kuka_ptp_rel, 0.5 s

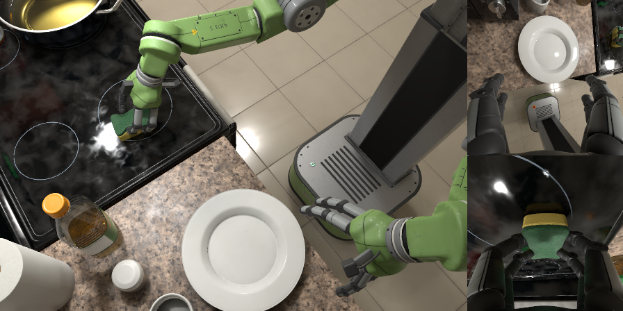R joints 11 27 25 48 154 87 65, 721 -329 41, 44 -10 -89, 21 98 -1, 44, tips 18 -29 147, 18 30 147, -18 28 147, -18 -28 147. L joints 10 1 70 55 147 145 -154, 585 191 207, 27 -35 -90, -18 -94 31, 126, tips 18 74 147, 18 -74 147, -18 -74 147, -18 74 147. Torso joints 802. Camera 798 197 877, -24 -33 -91, -81 58 0

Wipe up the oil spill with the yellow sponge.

R: PTP_REL {A1 -0.08, A2 -0.13, A3 0.06, A4 0.11, A5 -0.05, A6 0.05, A7 0.06}
R: GRIP(28.0)
L: PTP_REL {A1 0.00, A2 -0.06, A3 0.05, A4 0.03, A5 -0.03, A6 0.03, A7 -0.02}
